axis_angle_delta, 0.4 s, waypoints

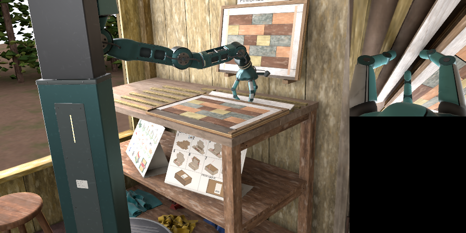R 466 -519 21, -4 2 -100, -85 53 4, 61, tips 0 -38 152, 34 19 153, -33 19 152. Base. Camera -1157 -704 452, 91 31 -29, 30 -95 -8

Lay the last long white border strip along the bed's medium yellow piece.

position: 0.1 0.0 0.2; rotation: 0.09 -0.14 0.99 0.1; gripper: 6.1; index: -0.1 0.0 -0.1; middle: 0.1 0.0 0.0
base: 0.0 0.0 0.0
